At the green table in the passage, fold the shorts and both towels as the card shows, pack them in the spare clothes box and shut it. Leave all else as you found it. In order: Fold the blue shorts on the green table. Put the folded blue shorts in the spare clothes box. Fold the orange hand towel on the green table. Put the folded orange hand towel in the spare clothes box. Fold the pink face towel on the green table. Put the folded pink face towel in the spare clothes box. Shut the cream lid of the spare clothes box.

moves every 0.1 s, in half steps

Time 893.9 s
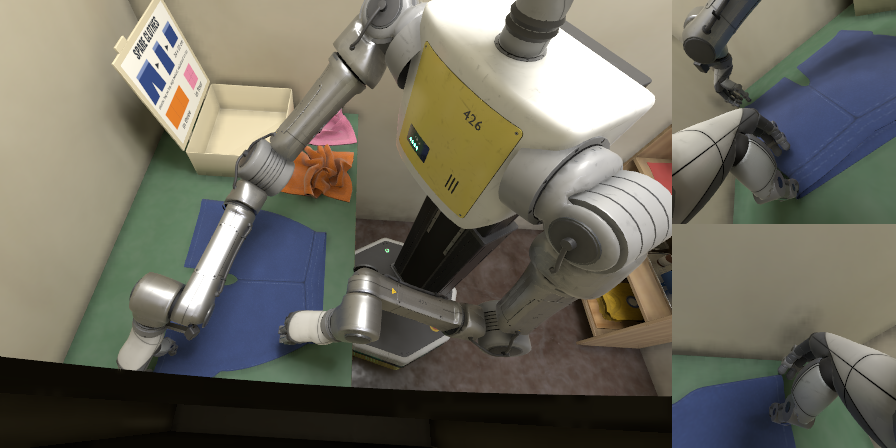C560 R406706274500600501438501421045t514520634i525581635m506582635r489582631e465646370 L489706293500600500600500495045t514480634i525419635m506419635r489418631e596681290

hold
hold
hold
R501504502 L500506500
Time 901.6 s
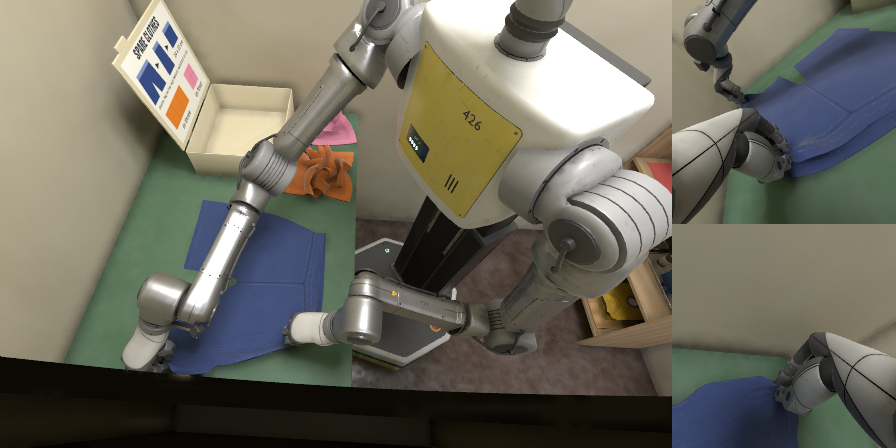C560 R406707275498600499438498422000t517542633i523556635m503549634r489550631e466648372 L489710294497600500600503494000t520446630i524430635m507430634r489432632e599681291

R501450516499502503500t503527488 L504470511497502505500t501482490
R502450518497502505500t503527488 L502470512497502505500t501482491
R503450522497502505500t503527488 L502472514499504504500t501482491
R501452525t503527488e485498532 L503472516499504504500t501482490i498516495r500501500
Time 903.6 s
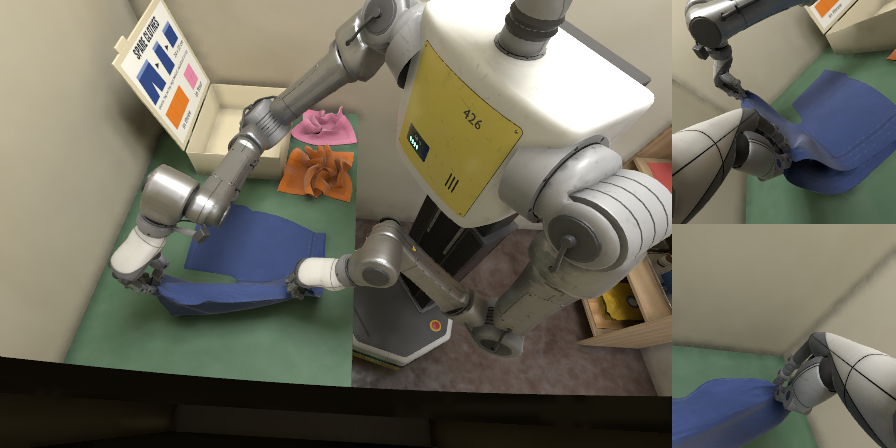C560 R408669308487599492434485426000t517542633i524556635m503550634r489550631e460651409 L490686314484598491598514484000t520444630i525429635m506432634r489434631e595681290

Rt503527487 Lt501481489
Rt503527487 Lt501481489
Rt503527487 Lt501481489
Rt503527487 Lt501481489
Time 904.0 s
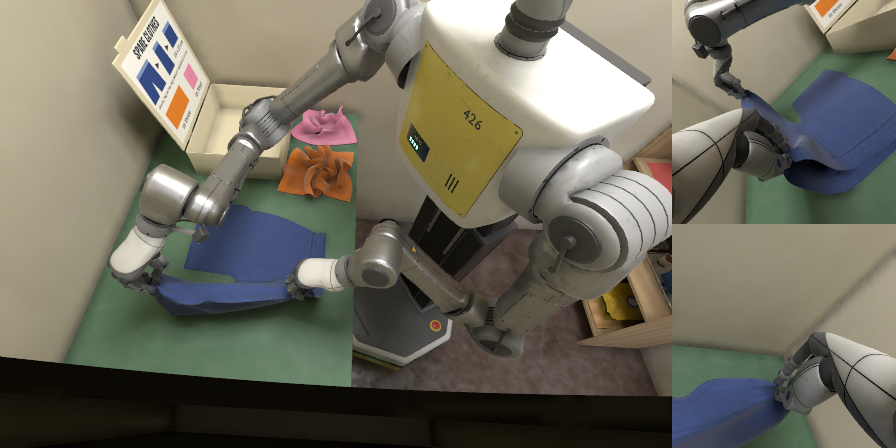C560 R407669308487599492434486426000t517542633i524556635m503550634r489550631e460651409 L490686314484598491598514484000t520444630i525429635m506432634r489435631e595681290

Rt503527487 Lt501481489
Rt503527487 Lt501481489
Rt503527487 Lt501481489
Rt503527487 Lt501481489
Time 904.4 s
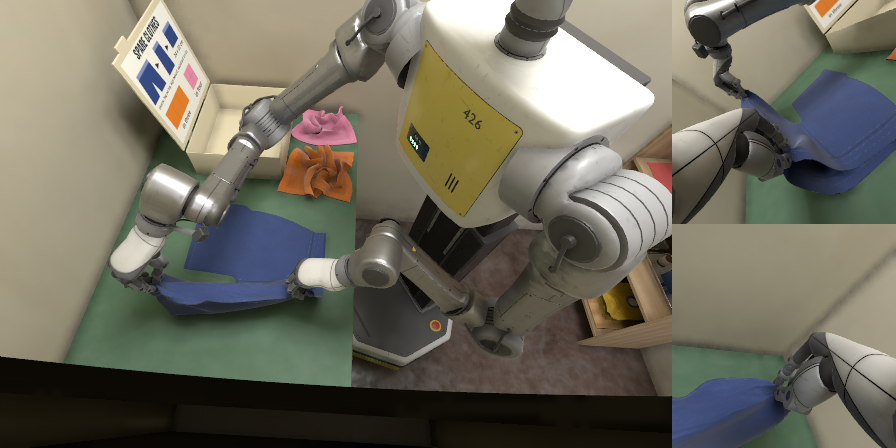C560 R407669308487599492434486426000t517542633i524556635m503550634r489550631e460651409 L490686314484598491598514484000t520444630i525429635m506432634r489435631e595681290

Rt503527487 Lt501481489
R502496506t503527487 L504498505t501481489
R503490524499502503500t503527487 L505494515499502503500t501481489
R505484542t503527487 L504488526497502503500t501481489e486498488
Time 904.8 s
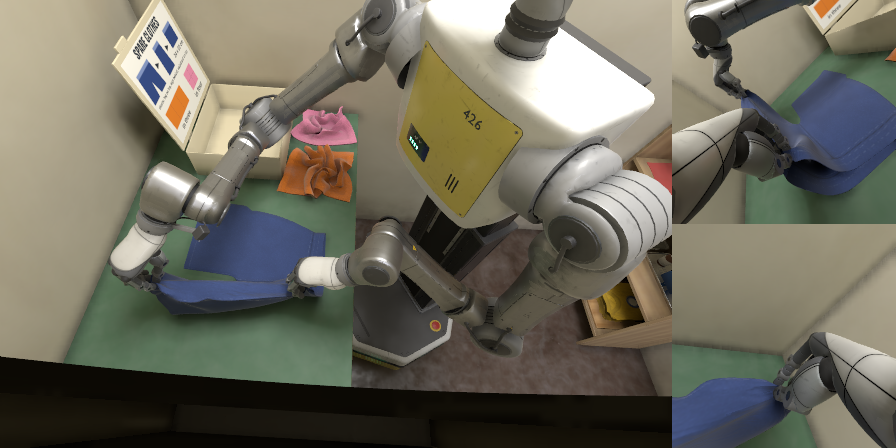C560 R407668310487599492434485426000t517542633i524556635m503550634r489550631e460651412 L490686315483598491597515483000t520444630i525429635m506432634r489435632e595681291

R505482549498502501500t503527487 L503488530494502502500t501481489e476498478
R505484549498502501500t503527487 L505492530t501481489e479500494
R505488549498502501500t503527487 L503492530496502501500t501481489e483502505
R505490551498502501500t503527487 L503492530496504501500t501481489e477500493
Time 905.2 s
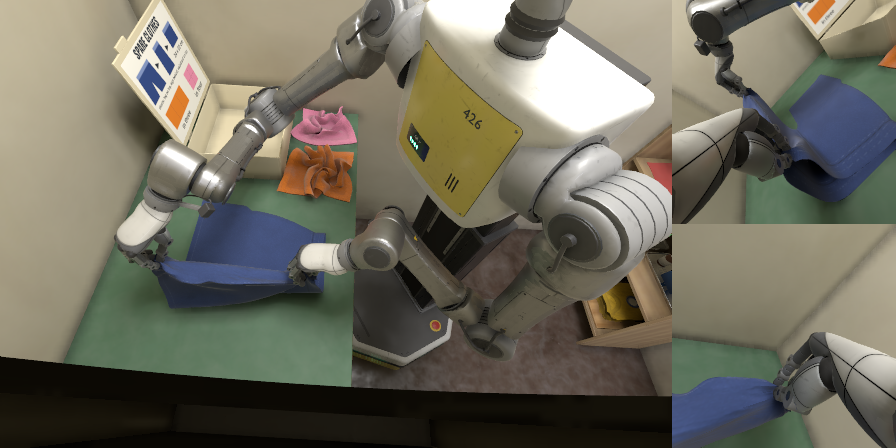C560 R408665321486598490433483428000t517542633i524556635m503550634r489550631e462651421 L490684322482598488597515481000t520444630i525429635m506432634r489435632e591681290

R505492551t503527487 L505494530496502499500t501481489e472498484
R505494549498500501500t503527487 L505498530496502499500t501481489e478500496
R503496549498502501500t503527487 L505500530t501481489e485502513
R505500551497502499500t503527487 L505500530496502499500t501481489
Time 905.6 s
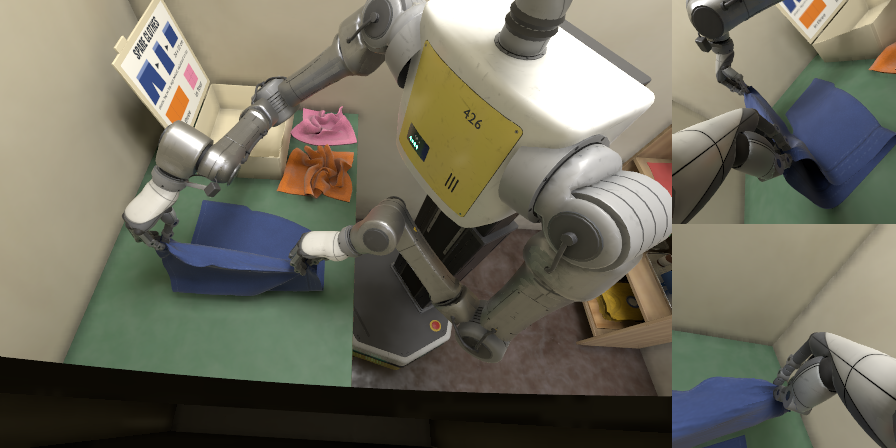C560 R408664332485598489432482429000t517542633i524556635m503550634r489550631e465651432 L491684328482597485597515479000t520444630i525429635m506432634r489435631e587681289

R505502549t503527487 L503500530496504499500t501481489
R503504549497502499500t503527487 L503502530496504499500t501481489
R505506549t503527487 L505504528496502499500t501481489
R504508547497502499500t503527487 L505504530496502499500t501481489
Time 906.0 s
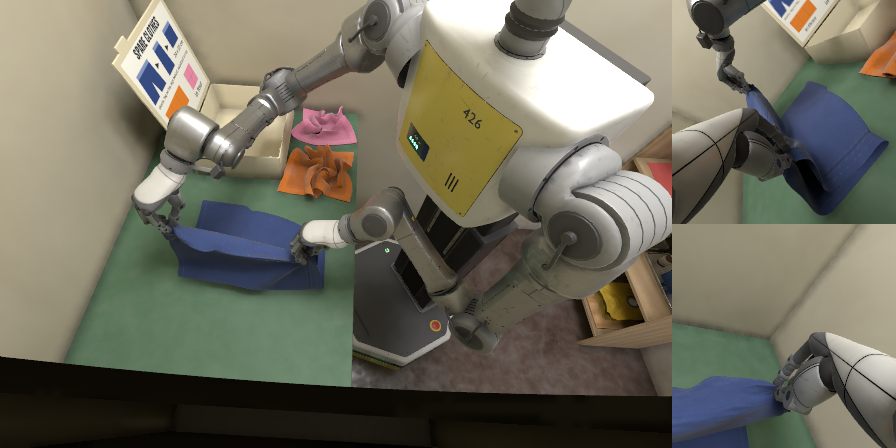C560 R409665343486598487431481430000t517542633i524556635m503550634r489550631e469651442 L491684335482597482596513477000t520444630i525429635m506432634r489435631e584682294

R504512547t503527487 L505506530496502499500t501481489
R504514547497500499500t503527487 L505508528495502497500t501481489
R505516544t503527487 L504510526t501481489
R504518545497502499500t503527487 L504512526497502497500t501481489
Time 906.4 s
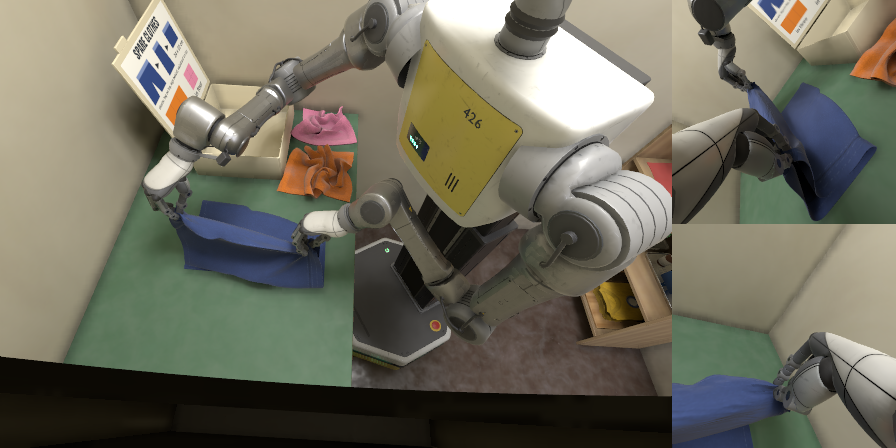C560 R409669353487598485431480430000t517542633i524556635m503550634r489550631e475650452 L491686341483596479596511475000t520444630i525429635m506432634r489435631e583682298

R505520542t503527487 L504512526495502497500t501481489
R505522542497502499500t503527487 L504512526495502497500t501481489
R505524542t503527487 L506514525495502497500t501481489
R503522537499500498500t503527487 L505512522495500497500t501481489
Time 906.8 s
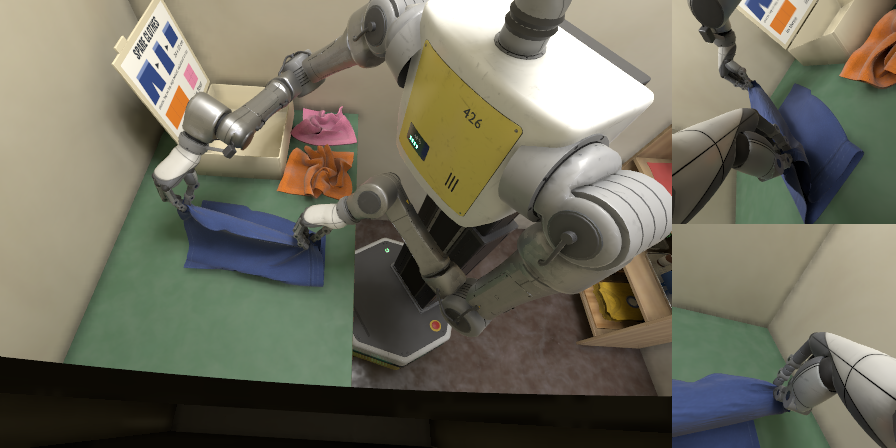C560 R410674363488598483430480432000t517542633i524556635m503550634r489550631e482650460 L491689347485596475596508473000t520444630i525429635m506432634r489435631e581682302

R502512518499500498500t503527487 L504508511t501481489
R501502504t503527487 Lt501481489
Rt503527487 Lt501481489
Rt503527487 Lt501481489
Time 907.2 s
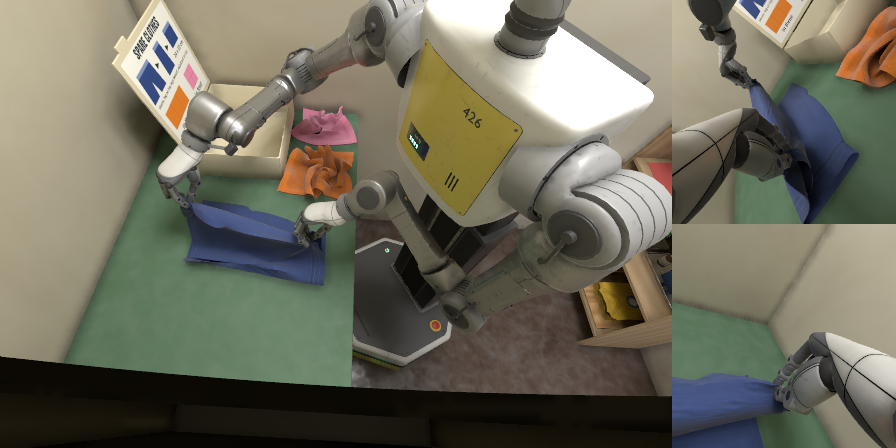C560 R410676366489598483430480432000t517542633i524556635m503550634r489550631e483649462 L492691348486595474596507473000t520444630i525430635m506432634r489435631e581682303

Rt503527487 Lt501481489
Rt503527487 Lt501481489
Rt503527487 Lt501481489
Rt503527487 Lt501481489
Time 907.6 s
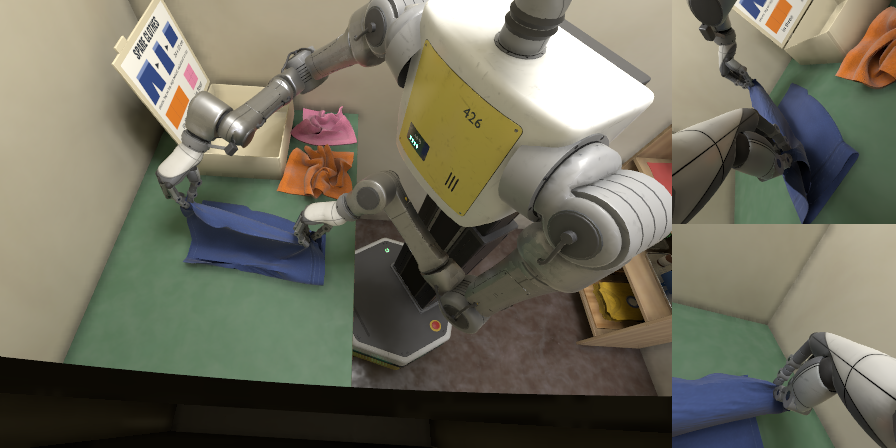C560 R410676366489598483430480432000t517542633i524556635m503550634r489550631e483649462 L492691348486595474596507473000t520444630i525430635m506432634r489435631e581682303

Rt503527487 Lt501481489
R503500503t503527487 L503500501t501481489
R503512518t503527487 L504506511497502499500t501481489
R501524531497502499500t503527487 L504514520495502497500t501481489
